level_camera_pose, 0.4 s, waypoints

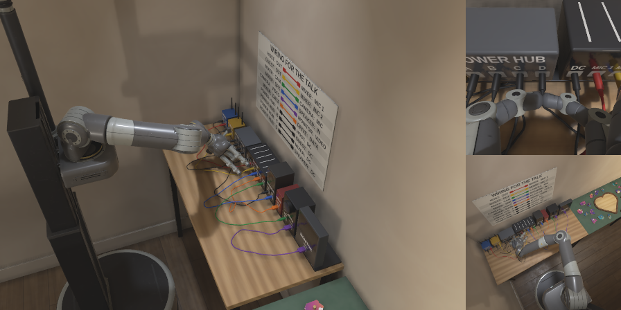R 7 1341 1619, 68 69 24, 31 2 -95, 0, tips 0 -12 158, 30 118 163, 0 7 160, -30 117 164. Base. Camera 1382, -1 64 77, 100 1 0
R502835655568569524531502405000t500500500i500500500m500500500r500500500 B500500500

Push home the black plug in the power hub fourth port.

R504835655569568524531502405000t500503499i500503497m500494498r500504496
